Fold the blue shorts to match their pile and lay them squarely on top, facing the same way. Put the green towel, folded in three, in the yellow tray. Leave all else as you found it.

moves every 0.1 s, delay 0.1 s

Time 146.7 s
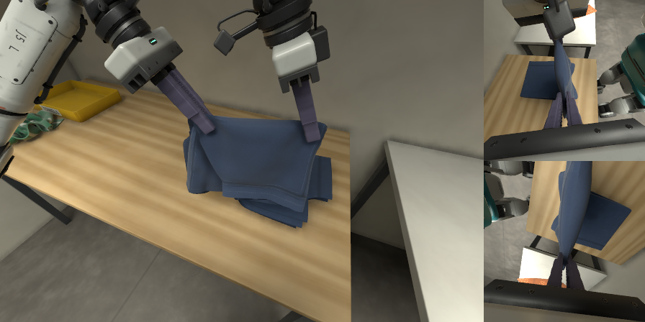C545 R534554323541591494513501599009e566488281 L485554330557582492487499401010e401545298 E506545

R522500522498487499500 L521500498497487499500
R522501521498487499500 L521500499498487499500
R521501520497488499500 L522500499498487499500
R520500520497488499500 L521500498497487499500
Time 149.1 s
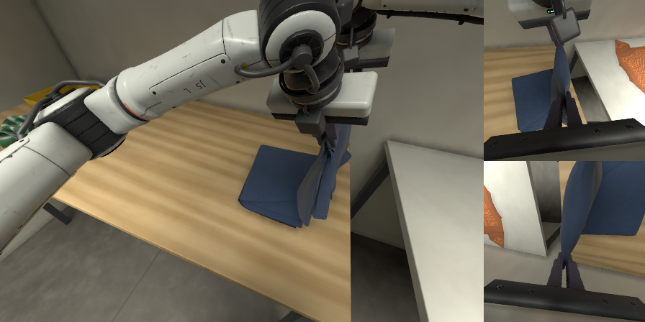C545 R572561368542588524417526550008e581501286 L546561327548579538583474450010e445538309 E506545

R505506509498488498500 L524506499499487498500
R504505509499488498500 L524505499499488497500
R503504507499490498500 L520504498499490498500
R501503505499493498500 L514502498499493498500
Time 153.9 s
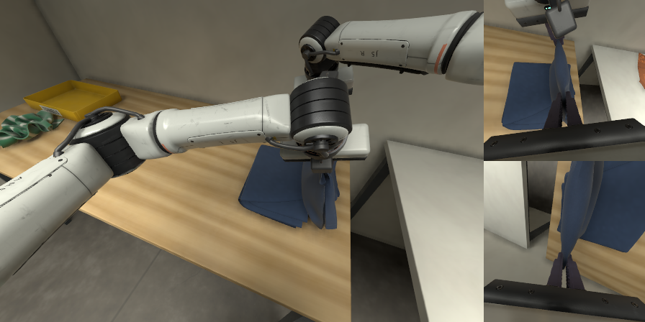C545 R563582377538587530409530528008e574513292 L548580330540579547592470473009e449547308 E506545

R487512504500499501500 L488512504
R487512504500499502500 L488512504501500501500
R488512504501500502500 L487512504501500502500
R489513504501500502500 L488513503
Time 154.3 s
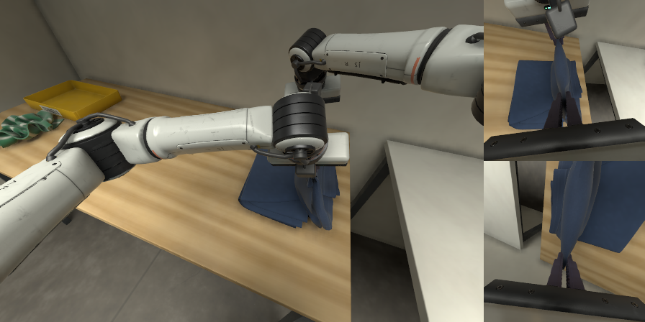C545 R557587379536588531408528528008e571517294 L542586332538579548592472472009e444549308 E506545

R489513504 L489514504500499502500
R489513503500499501500 L489513504
R491511503501500501500 L491511503500500501500
R494508502501500501500 L494508501501500501500
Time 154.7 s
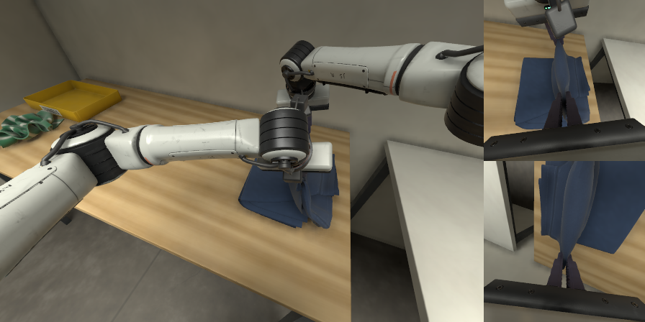C545 R553592380534589531407526528008e567521295 L538591334536580548593475472009e439552308 E506545

R497504501 L497504500
hold
R500500500
hold
L500500501
R498502501500500501500 L498502501500500501500
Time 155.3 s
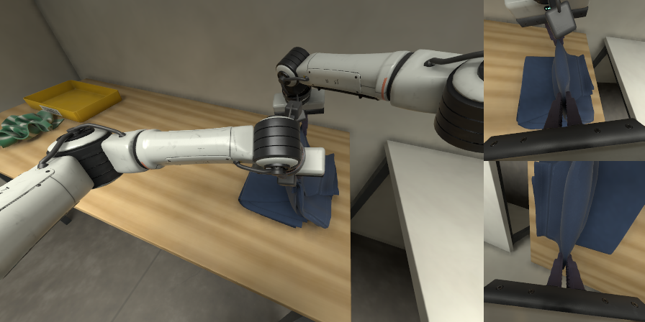C545 R551595381533589532407525528008e566522296 L536594334535580549593476472009e438553307 E506545

R496505502500500502500 L495505502
R493509503500499502500 L492508503500500502500
R490511503501499503500 L491511503501500503500
R489512504502500503500 L490512503501500503500
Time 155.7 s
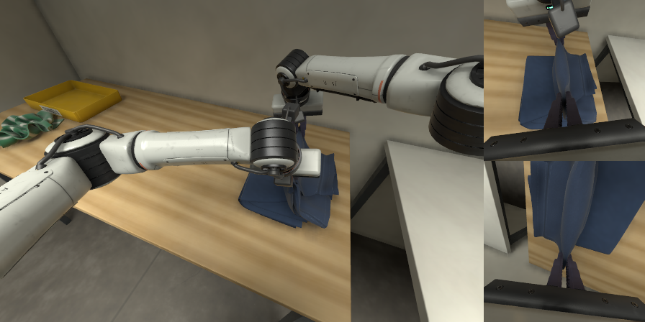C545 R550597382532589532407523528008e565524296 L534596335534580549593477472009e437553307 E506545

R490511504501500503500 L490512503501500503500
R490511504501500503500 L490512504501500503500
R490512504501500503500 L490512504501500503500
R489512504501499503500 L490512503501500503500
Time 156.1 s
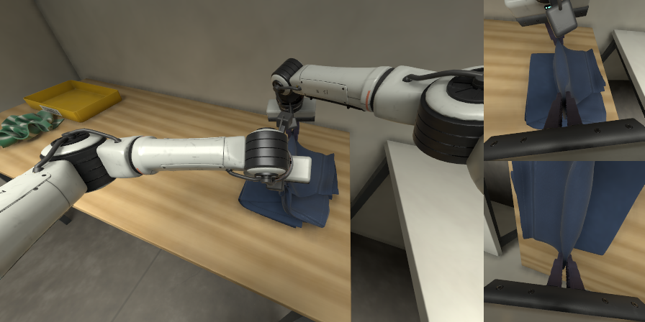C545 R545602384527590533406518529008e563527297 L529601337531581550594482471009e434555307 E506545

R489512503501499503500 L490511503501499503500
R490511503502500503500 L489511504501499503500
R490511504502500504500 L489512504501500503500
R489512504501500504500 L490512503501500503500
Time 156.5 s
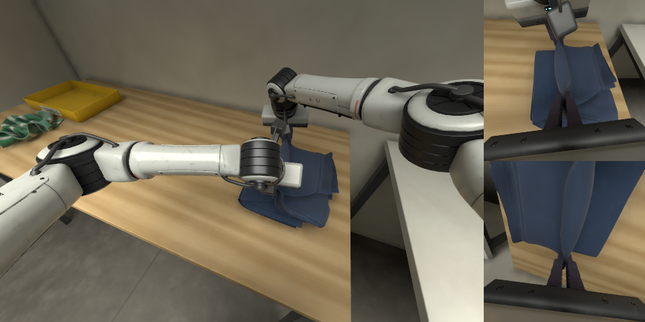C545 R541607385524591535405514529008e560531297 L525606338527581552595486471009e432557306 E506545

R489512504501500503500 L490512503501500503500
R489512504501500503500 L489512503501500504500
R490511504501499503500 L490512503500500504500
R491510503501499503500 L492509503500499503500
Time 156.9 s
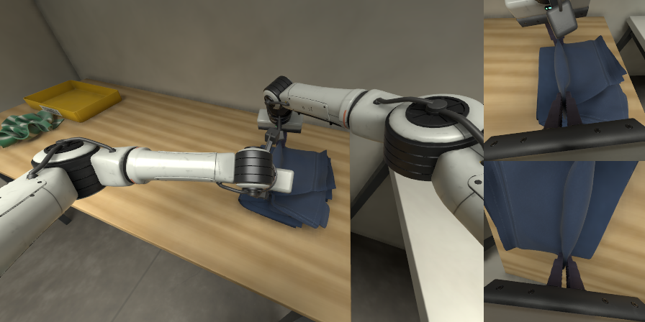C545 R536612386520591536405509529008e557536297 L521611339524582553595491471009e429558305 E506545

R494508502501500502500 L493507502
R496506501 L496505501500500501500
hold
hold
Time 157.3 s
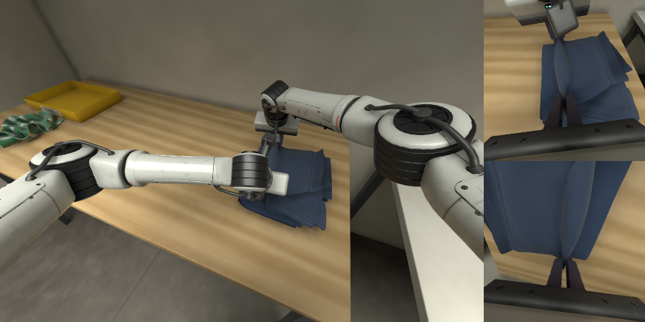C545 R533615388517591537405506529009e555538297 L518614341522582554595494471009e428559305 E506545

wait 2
R497504501500500502500 L497501501
R495503501 L495500501
R494503501 L495500502
R494503501500499501500 L495499501500499501500
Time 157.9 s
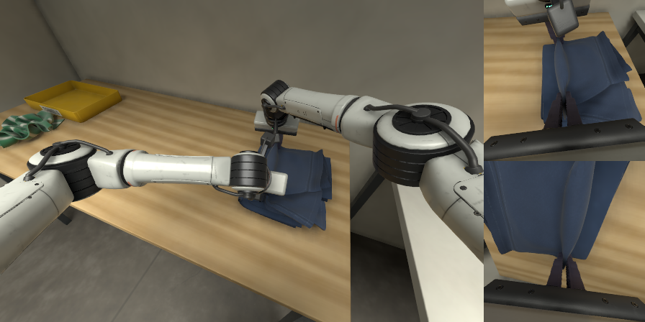C545 R532615388517591538405505530009e554538297 L517614341521582553595494471009e427559305 E506545

R494502501 L496498501
R494502501 L496498501500500501500
R496502501 L497499501
hold
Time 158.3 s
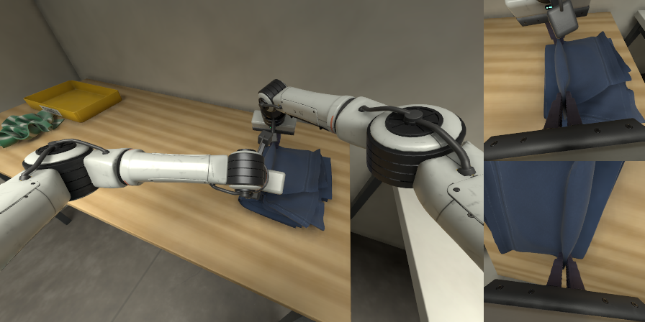C545 R531614388516591538404505529009e552538297 L515614341521582554596495471009e426558305 E506545

R499502500500500502500
hold
hold
hold
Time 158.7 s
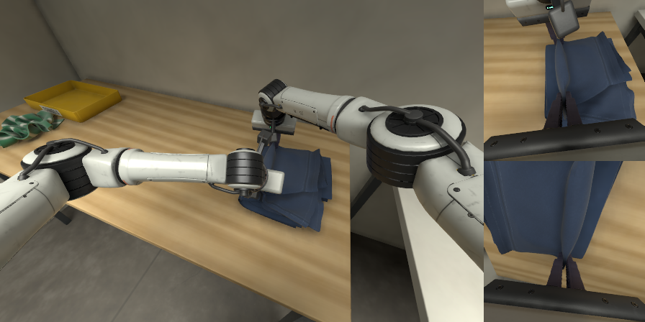C545 R530614388516591538404504529009e553538297 L515614341521582553596495471009e426558305 E506545

hold
R497501500499500500510 L499499501500500501510
R496499501499500501527 L498497501500500501527
R496498501 L498496501
R497497501500499501540 L498496502501500501540
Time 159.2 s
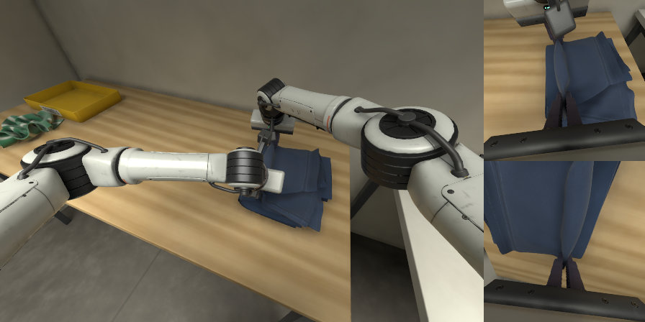C545 R530614388516592537405504529009e551539297 L515613341520582553596496471009e426558305 E506545

R498496501501500501526 L498496502501500501540
R498496501501500501529 L498497501500500501540
R499497501 L498497500500500501532
R498498501500500501523 L498497501500500501540
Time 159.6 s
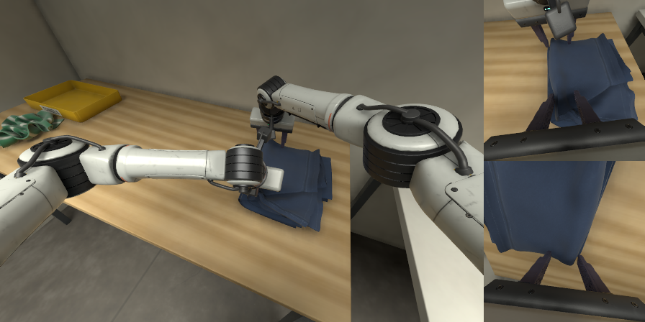C545 R528613389514592538404503529077e551538297 L514611342519582554596497471049e426557305 E506545

R497498500 L498497501500500501540
R498498500 L498498500501500501521
hold
L499500500
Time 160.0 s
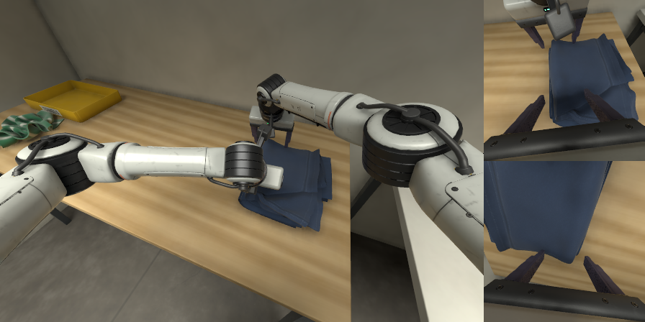C545 R527612389513592538404502529100e551537297 L513610342518582554596498471100e426556305 E506545

R499500500
hold
R500500500
hold
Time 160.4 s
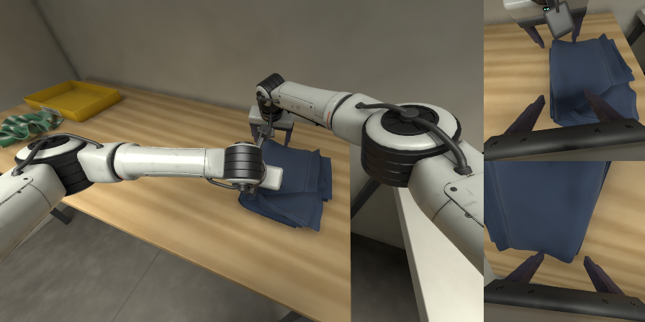C545 R527611389513592538404502529100e550537297 L513610342518582555596499471100e425556305 E506545

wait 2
R500489496 L499488499
R501476491 L497475497
R503463487 L494464495
R503459483 L491460494
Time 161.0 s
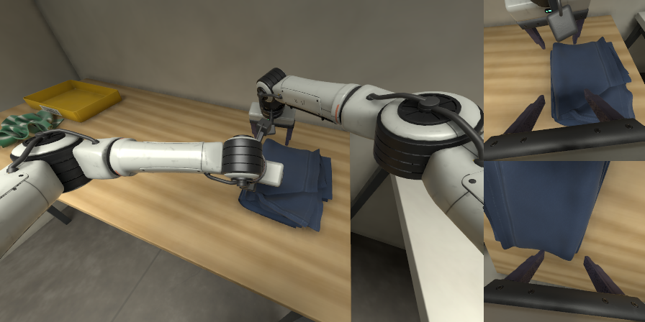C545 R527608388513592538404502529100e555532297 L512607342518582555596499470100e425553306 E506545

R505466481499500501500e524467495 L488467493499505501500
R507477479499501501497 L485478492497511503497
R510484479 L481484491497515503500e471485493
R512486478498501501500 L478487491497516503500
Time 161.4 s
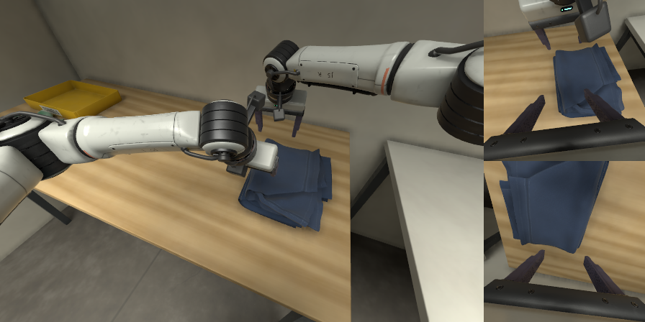C545 R530592379513592538404501529100e567518295 L507591338521583552593500463100e418546306 E506545

R515488477 L474489491497517504500
R517489477498501501500 L471490491496517504500
R519491476498502501500 L468491490496517503500
R520491475498502500497 L465492490497517503497
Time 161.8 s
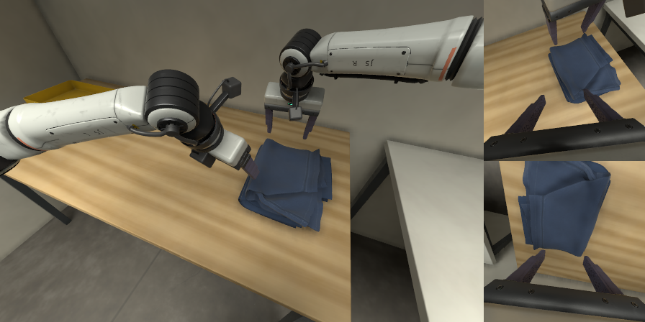C545 R536586369512592537405500531097e578511291 L495585334528587541580502440097e403541300 E506545

R522492475498501500500 L463493490497517504500
R523493474498501501500 L462494490496517504500
R524494474 L462494491496517504500
R525494473498502500497 L462495491497517504497
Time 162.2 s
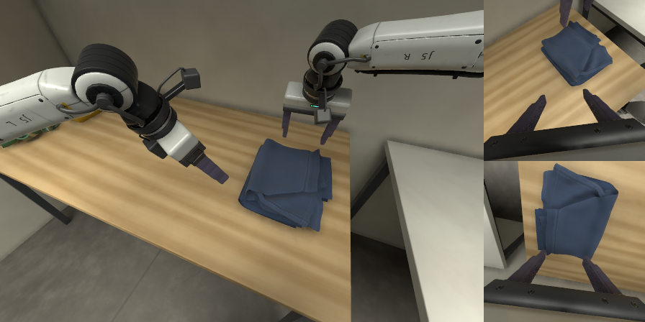C545 R545583358512593535405500532094e591506284 L479582330534590529562502421094e387540289 E506545

R525494473498502500500 L462495490497518504500
R525495473 L463495490496518504500
R526495472498501501500 L465495490496517504500
R526495471497502501497 L467495491497517505496
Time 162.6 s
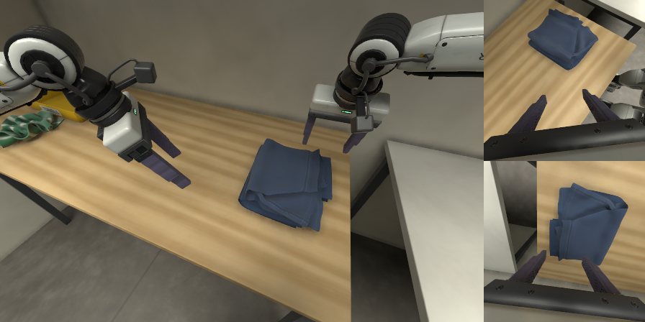C545 R556580346512593534406500534091e604504275 L463579325535592515538501408091e377539278 E506545

R526495470497502501500e524498474 L469495491499517505500
R527495470496502501500 L470495491500517505500
R528495468495503502500 L470495491500517506500
R529495467494503502495 L470496492500517506496
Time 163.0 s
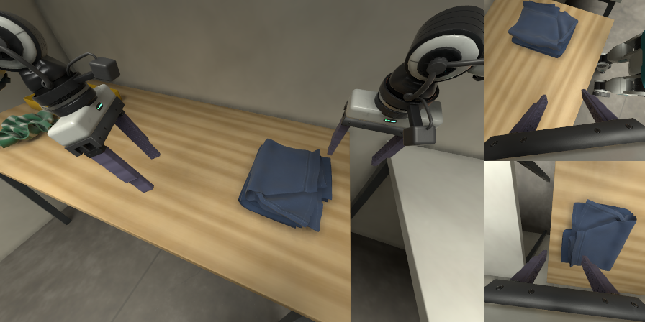C545 R568578333511595530407499537088e616505262 L449577321531595505513501401087e373538272 E506545

R531496466494503502500 L470496492500517506500
R532496466495503501500 L471495492500517505500
R533496465495503501500 L472495492500517505500
R532496465494502501497 L473497492500517505497
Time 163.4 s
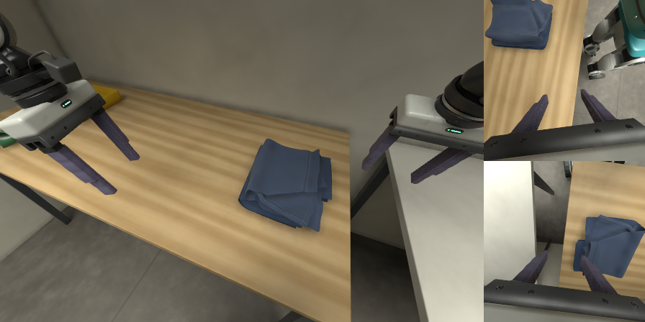C545 R580576320509597523408499540083e627510248 L437575318525597498490501401083e371537268 E506545

R527498472495502501500 L478498493500514505500
R519499480496502501500 L484498496500509504500
R510499489 L491499498500505502500
hold
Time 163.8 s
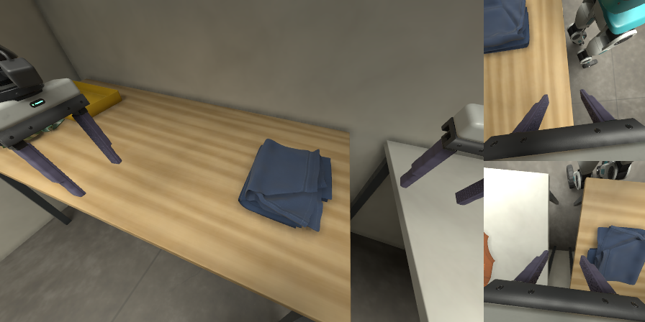C545 R593574305507598516410499543080e633518235 L426574315517598494466500406080e369536266 E506545

hold
hold
hold
hold
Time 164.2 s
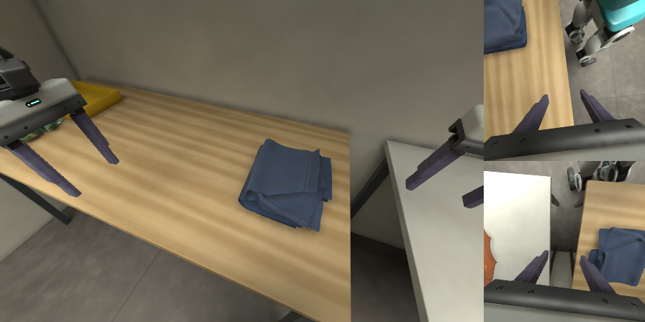C545 R594574304507599515410500544080e633518234 L425574314516598493465500406080e369536265 E506545

R496502506499503501503e496492507
R491505513498507502507 Le500498501
R485507520498512503500
R481509524497516504505
